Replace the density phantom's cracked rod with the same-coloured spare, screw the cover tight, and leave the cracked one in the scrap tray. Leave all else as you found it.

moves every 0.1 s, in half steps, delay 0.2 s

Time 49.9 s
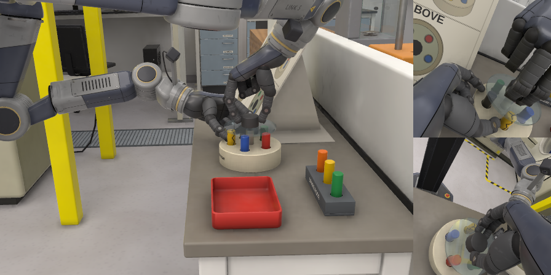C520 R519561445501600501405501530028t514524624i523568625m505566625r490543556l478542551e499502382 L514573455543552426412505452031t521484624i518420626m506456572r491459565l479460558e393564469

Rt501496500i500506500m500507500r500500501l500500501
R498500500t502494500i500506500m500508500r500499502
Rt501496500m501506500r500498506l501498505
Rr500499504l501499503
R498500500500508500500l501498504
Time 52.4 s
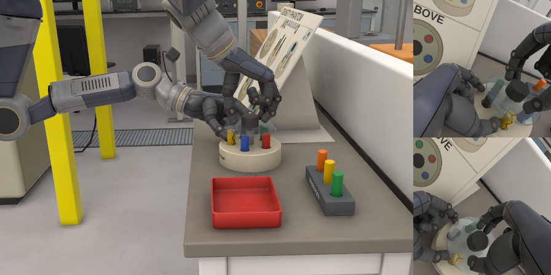C520 R518560445500600500598500521045t515517624i523576625m506576625r490540566l479539560e499482363 L514573455543552426412505452031t521484624i518420626m506456572r491459565l479460558e393564469

R498500500498606500500e492528596
R496502500498606502500t500501500i500499500m500499500
R498500500500606502500t501512498i500494499m500495499r500500499l500500499e485534576
R496502498500592502500t500504500i500497500m500497500r500500501l501500500
R496502498498552502500t501512498i500494499m500494499r500500499l500500499
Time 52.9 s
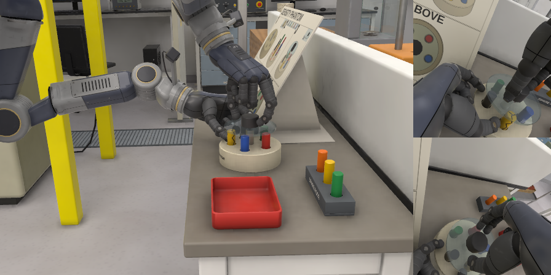C520 R518560445501600501578500437044t515517624i523576625m506576625r490540566l479539560e498489387 L514573455543552426412505452031t521484624i518420626m506456572r491459565l479460558e393565469

Rt500497501i500500501m500500501
R500500498500502500500r500500501l500500501
Rm500496501r500500501
hold
Rt500504499i500496499m500498499
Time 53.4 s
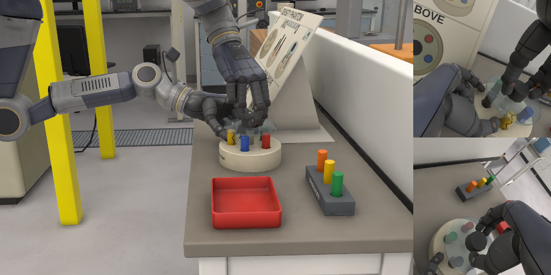C520 R518561445500600500544500410035t515522624i523572626m507572626r490540566l479539559e496493395 L514573455543552426412505452031t521484624i518420626m506456572r491459565l479460558e393564469

Rt501523494i499486497m499492496r500500498l500500498
Rt503537487i498480494m499485493r500500497
Rt504539483i498479493m499483492r500500497l501500497
R500500498500486500500t504536485m500485494r500500497
R500500498500446500500t504533487i497481494m500486495r500500497l501501497e511482468
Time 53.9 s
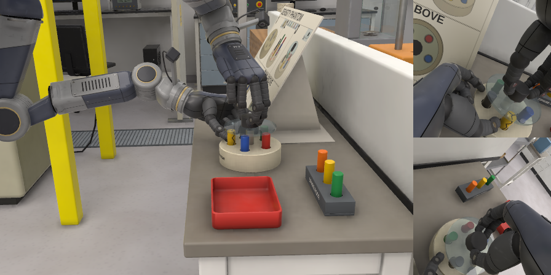C520 R518561445500600500544500410025t515527624i524568625m506566624r490540564l478539558e496493395 L514573455543552426412505452031t521484624i518420626m506456572r491459565l479460558e393564469

R500500498500408500500t503528489i497484495m500488495r500500497
R500500498500394500500t503522493i498487497m500491497r500500497l500500498e517464422
R500500500500392500500t502516495i499490497m500494498r500500497l500500498e512462414
R500500502500390500500t502512497i499492498m500496499l500500498e506464408
R498500502500390500500t501508498i499493498m500498499r500501498l500501498
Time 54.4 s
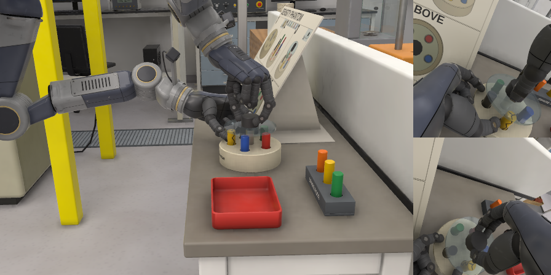C520 R518561444500600500591500458025t515527624i524569625m506566624r490540559l479540554e499488384 L514573455543552426412505452031t521484624i518420626m506456572r491459565l479460558e393564469

R498500502502392502500l500501498e492476402
R496500502502396502500t502513497i499490498m500495498r499501499
R494500502502408500500t503519495i498487497m500492497r499501499l500501499e487486430
R494502504500420502500t503522493i498485496m500490496r499502499e487470458
R494502504500428502500t503520494m500490497e490470480
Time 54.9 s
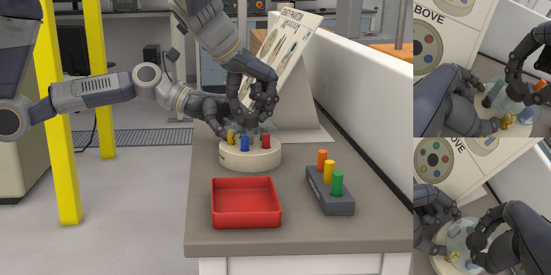C520 R519561444500600499585500553026t515528624i524569625m506567624r490541557l478541551e499480359 L514573455543552426412505452031t521484624i518420626m506456572r491459565l479460558e393565469

R494500504502438502500t503519494
R494500502502446502500t503518494i498486496m500491497
R494502502502448502500t503517495i498487497
R494500504500446502500t503516496i498488497m500492498e501590470
R494500502500440502500t503515496m501493498e500618480
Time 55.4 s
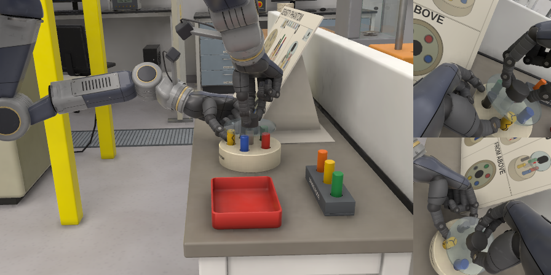C520 R519561444501600500539500592025t514528624i524569625m506567625r490542556l478542551e496477350 L514573455543552426412505452031t520485624i518420626m506456572r491459565l479460558e393564469

R494500502500432502500i499489497e498618502
R492500502500424502500t503514496m500494498e501600530
R492502502498412502500t502513497i499490498m500495498
R492500500498406504500t502512497i499491498
R492496500498434504500m500496498
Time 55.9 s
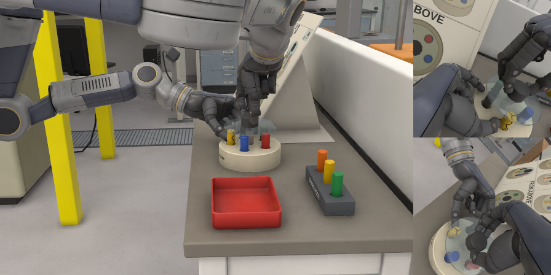C520 R519561445502600500478500598026t515527624i524569625m506567625r490542556l478542551e496503348 L514573455543552426412505452031t520485624i518420626m506456572r491459565l479460558e393564469

R492492500t503512497
Rm500497499
R494496498500500502500
Rt503513497m500496499
R496500500
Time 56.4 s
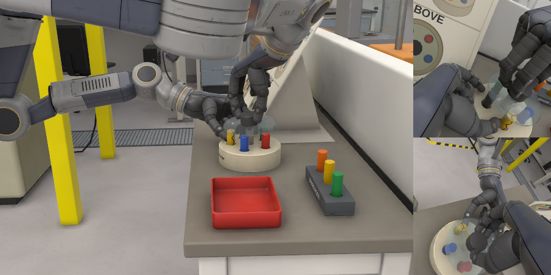C520 R519559445501600500443500582026t514526624i524568626m506566624r490542556l478542551e498506359 L514573455543552426412505452031t520485624i518420626m506456572r491459565l479460558e393564469

R496498500
R498484500
R504472500500504502500
R520476500500510502500e504482504
R540490499498518502500
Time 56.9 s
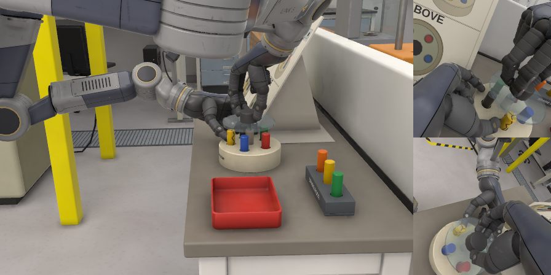C520 R519557445501600500443500582026t515526624i524568626m506566624r490542556l478542551e498506359 L514573455543552426412505452031t520484624i518420626m506456572r491459565l479460558e393564469

R558498499498524500500 L494508496
R570500501500528500500 L492498496
R578498499500532500500i498491498m501497500 L492488496
R578498499500534498500e504490526 L490480498t496504500
R574500499500534498500e505490530 L484480512t498503500i500499500m500500502r499501501l500501501
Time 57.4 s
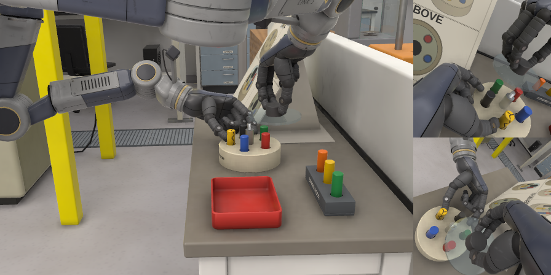C520 R533555445499600500461500592026t516526624i524568626m506566624r490542556l478542551e499503362 L514572455542553426412503452033t518485625i516418626m506456572r491459565l479460558e393564469

R570506499500534498500t502511498i499492498m500497499e503494532 L478486528
R556526499500534498500t502510498m500498499 L477494538r500500501
R538550499500532498500t502509498i499493498 L479496538
R518568500500530500500t501508498m500499499 L484498524
R504570500500526500500
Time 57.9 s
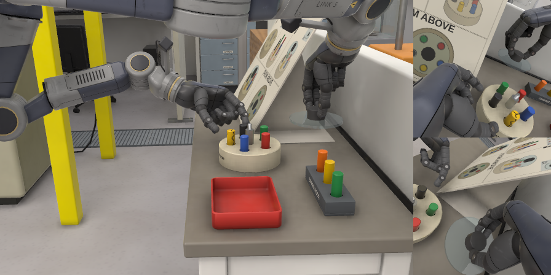C520 R552559445500600500492500600026t516526624i524568626m506566625r490542556l478542551e499502369 L509569461542553426412503452038t515489625i515417626m506456574r490460566l479461559e391564467

R498558498500518498500t501510497 L498498500
R496544498502512498500t501513497i498491498m500497499e496518494
R496534498502508498500t501516496i498490498m500495499
R496526500t501514497i499491498 L498500500
R498514500t501505499i500496499m500498499
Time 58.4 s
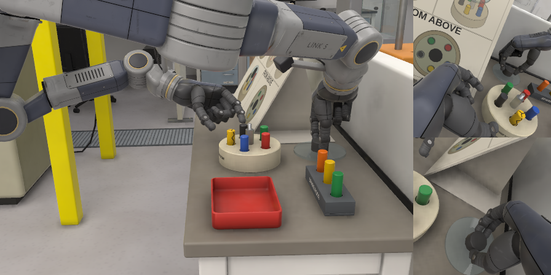C520 R554575445500600500511500599026t516526624i523569626m506567625r490542556l478542551e498510368 L508569463541553426412503453038t515489625i515417626m506456574r490460566l479461559e391563466

Rt500499500i500501500m500501500
Rt500498500i500502500m500503500
Rt500497500i500503500m500504500
Rt500496500i500504500m500505500
Rt500494500i500506500m500506500r500498503l500500502
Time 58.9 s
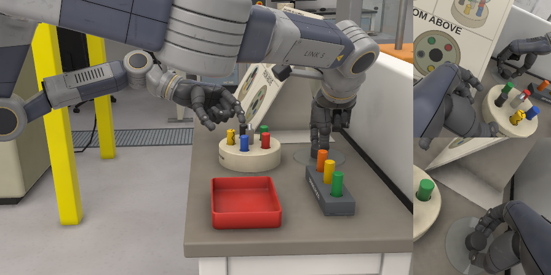C520 R554578445500600500512500599030t516525624i524571626m506569625r490542556l478542551e497512368 L508569463542553426412503453038t515489625i515417626m506456574r490460566l479461559e391563466

Rt499495500i500504499m500505500r500498506l501498505
Rt499496500r500498506l500499503
Rr500500502l501498505
Rr500500502
Rr500500502
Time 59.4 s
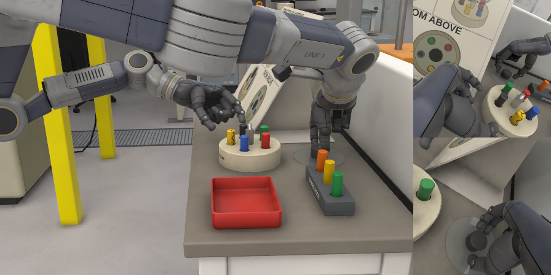C520 R554578445500600500512500599043t515518624i524576625m506576625r490540562l478540555e497512368 L508569463542553426412503453038t515489625i515417626m506456574r490460566l479461559e391563466

Rl500500502
Rr500500502
Rr500500502
hold
R498480500
R498458500t500503500i500498500m500497500
R498438498504508498500t500511500i500489500m500489500
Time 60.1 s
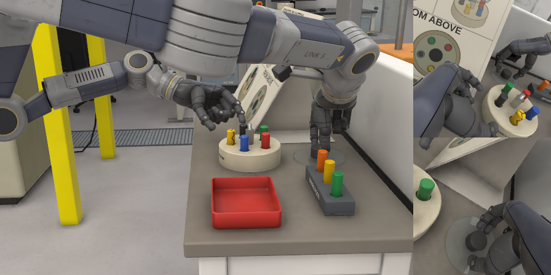C520 R554578445500600500512500599044t515517624i524577625m506576625r490540565l478539559e497512368 L508569463542553426412503453038t515489625i515417626m506456574r490460566l479461559e391563466

R494430496510516494500t500507500i500492500m500493500
R476428496514522490500t500510498i499496500m500496499r500500499l501500499e495468424
R450436497516526488500t500501500i500499500m500498500r500500501l501500500e488460412
R424462497516526488500t500505499i500497500m500497500r500501500e482458414
R406490500514524490500t500497501i500501501m500501501r500500501
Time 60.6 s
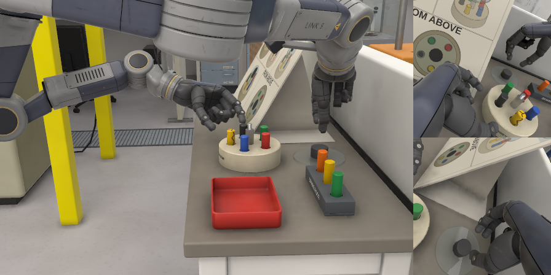C520 R553564445504600505519495598028t515525624i524568625m506568625r490540566l478539559e498505356 L508569463541553426412503453038t515489625i515417626m506456574r490460566l479461559e391563466

R402504502512520494500t500504499i500498499m500498499
R408506504512516496500t502519494i499490497m499490496r500500498l500500498
R414506504512514496500t500501500i500499500m500499500r500501500l500499500
R412508502512516494500t501507498i499496499m500497499r500500499l500500499
R412506500512518492500t499489504i501504502m501505503r500500501l500500501
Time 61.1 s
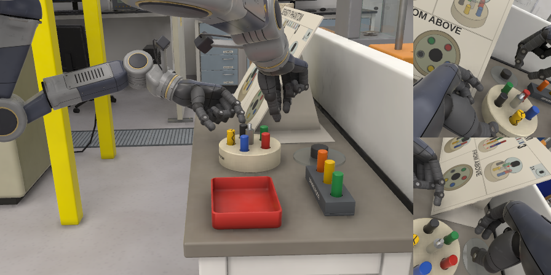C520 R530559444517597516540479589014t516534622i523564624m506563623r490540566l479539559e493495339 L508569463542553426412503453038t515489625i515417626m506456574r490460566l479461559e391564466

R426502499510518492500t499492502
R444500501506514494500m500503501
R468500503504506496500i500501500
hold
hold
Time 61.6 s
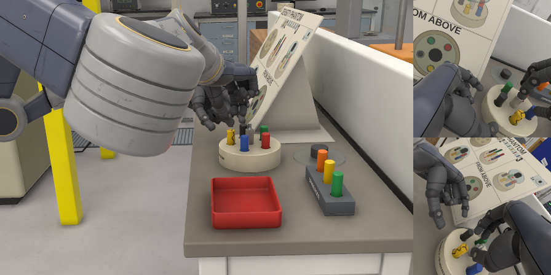C520 R510560444525594523551467580021t515529624i524565626m507565625r490540566l479539559e483521333 L508569463541553426412503453038t515489625i515417626m506456574r490460566l479461559e391564466

hold
R496514500498500500500
R496526502
R496530502
R498526502e496508502
